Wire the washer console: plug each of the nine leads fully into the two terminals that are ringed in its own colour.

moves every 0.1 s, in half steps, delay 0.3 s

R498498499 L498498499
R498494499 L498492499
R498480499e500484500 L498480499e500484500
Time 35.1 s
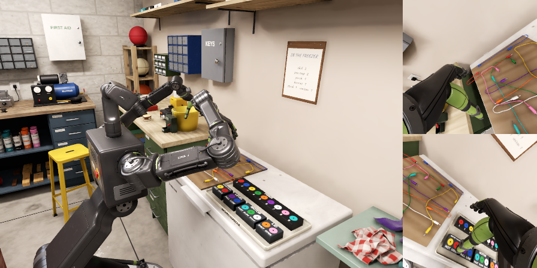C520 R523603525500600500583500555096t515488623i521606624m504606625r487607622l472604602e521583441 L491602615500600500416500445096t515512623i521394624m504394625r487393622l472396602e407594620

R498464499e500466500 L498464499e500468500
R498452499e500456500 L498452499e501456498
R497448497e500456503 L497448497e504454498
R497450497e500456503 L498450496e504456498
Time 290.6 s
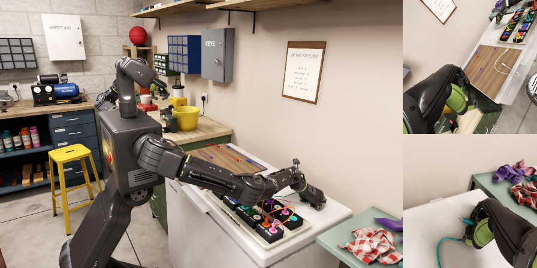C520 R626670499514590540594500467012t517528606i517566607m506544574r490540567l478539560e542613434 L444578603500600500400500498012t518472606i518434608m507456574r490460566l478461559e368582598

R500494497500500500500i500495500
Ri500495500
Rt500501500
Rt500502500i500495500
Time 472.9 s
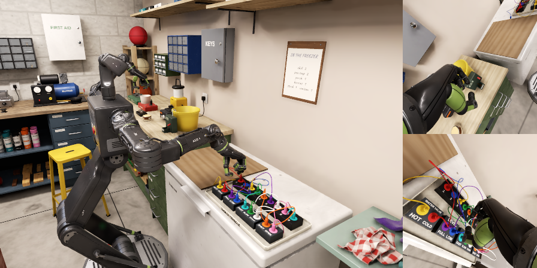C520 R540633496513594468586506551012t517528606i518566608m506544574r490540566l478539559e462587443 L401576677500600502400500500011t518472606i517434608m506457574r490460566l479461559e328583675

R547500593511508509500
R546506590512508508500
R540524585513508509500
R532552564513508509500
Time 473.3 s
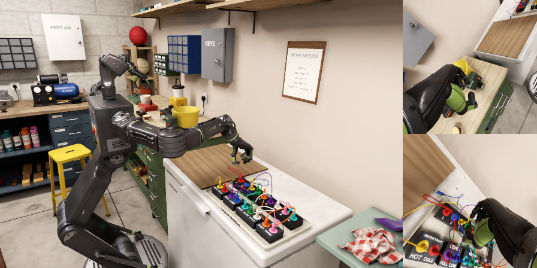C520 R550631517502597475588510546012t517528606i518566608m506544574r490540566l479539559e480580457 L402576677500600502400500500011t518472606i517434608m506457574r490460566l479461559e328583675

R523580541513508509500
R514598523512506508500e518530531
R509598513509504505500e516528530
R505584510506504502500e513528522
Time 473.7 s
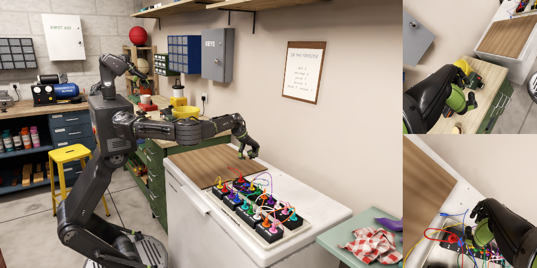C520 R558637536494598484590513542012t517528606i518566608m506544574r490540566l479539559e492579473 L402576677500600502400500500011t518472606i517434608m506457574r490460566l479461559e328583675

R502564507
R502542504
R502522501
R500508500
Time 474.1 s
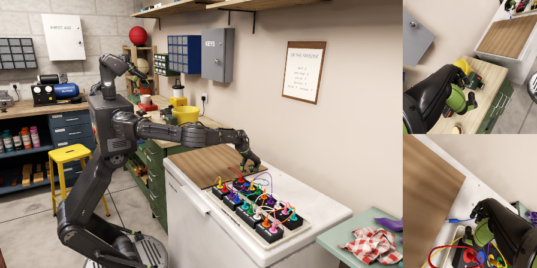C520 R561658541488599491591515539012t517528606i518566608m506544574r490540566l479539559e496585480 L402576677500600502400500500011t518472606i517434608m506457574r490460566l479461559e328583675

hold
hold
hold
hold
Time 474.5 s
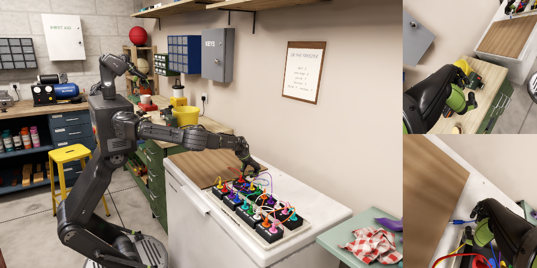C520 R562664542488599491591514539012t517528606i518566608m506544574r490540566l479539559e496588482 L402576677500600502400500500011t518472606i517434608m506457574r490460566l479461559e328583675

R497498497
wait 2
Rt500501500i500499500
R497498500500498500500t500505500i500495500
R495498503500496500500
R492500506500494500500i500495500
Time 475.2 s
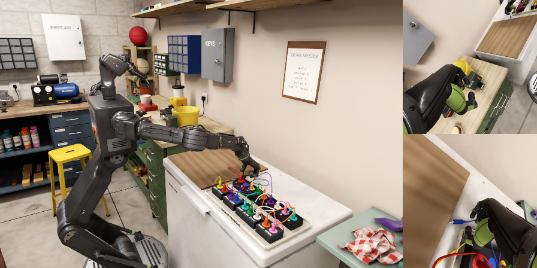C520 R561664541488599491591514539012t517528606i518566608m506544574r490540566l479539559e496588482 L401576677500600502400500500011t518472606i517434608m506457574r490460566l479461559e328583675

R492502506500494500500i501495500
R492500506500494500500t500501500i501495500
R492500506502494501500t500498500i500499500
R492500506502494501500t501503498i501495497m500500499r500500499l500500499
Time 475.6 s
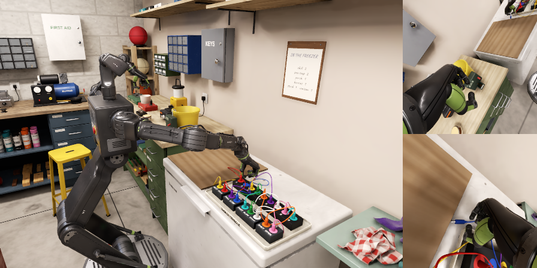C520 R560664543489599491590514542005t517533607i518561608m506543574r490540566l479539559e496588482 L402576677500600502400500500011t518472606i517434608m506457574r490460566l479461559e328583675

R492502506500494500500t501509495i501490494m500500497r500500497l500500497
R492504506500494500500t502515493i503486492
R493506505500496500500t501513494i502489494m500500497r500500497l501500497
R495506503500496500500t501507497i501494498m500500497r500500497l501501498
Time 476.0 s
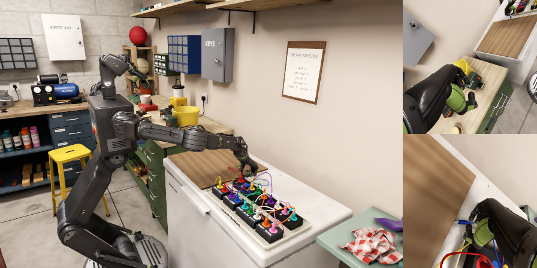C520 R559665544488599491588515546001t518534605i519556607m506543573r490540566l479539559e496588482 L401576677500600502400500500011t518472606i517434608m506457574r490460566l479461559e328583675

R497508500t499496502i499504503m500500504r500500503l500500503
R498508499t499497502i498505503r500501503
R498508499i499505503r500501503
R498508499r500500501
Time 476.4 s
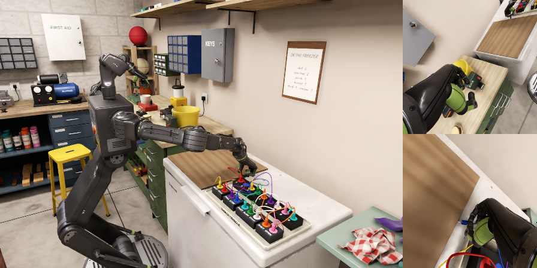C520 R558667545489599490586515549000t518540604i520551605m506543569r490540562l479540555e496589482 L402576677500600502400500500011t518472606i517434608m506457574r490460566l479461559e328583675

R498498499t500500501i500502501
hold
Ri499502502
Ri499501501
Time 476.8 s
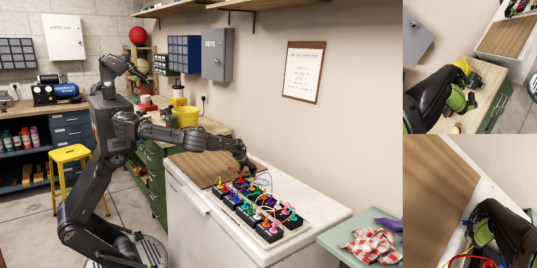C520 R558668546489599490586514549000t517537605i519555607m506543574r490540566l479539559e497590483 L401576677500600502400500500011t518472606i517434608m506457574r490460566l479461559e328583675

R498498496
hold
hold
R501500498
